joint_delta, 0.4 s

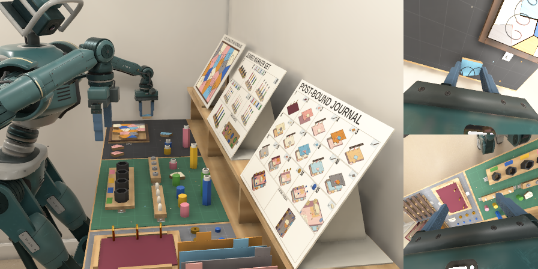R joints 113 81 -85 127 -71 109 -131, 311 -332 290, 1 0 -100, 0 100 0, 110. L joints 97 90 -119 67 -81 70 -101, 313 678 49, -1 0 -100, -97 -25 1, 44. Torso joints 391. Base. Camera 550 -1457 652, 2 95 -31, 100 -1 2

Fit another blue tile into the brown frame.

L502547532632437505758494 B500500500
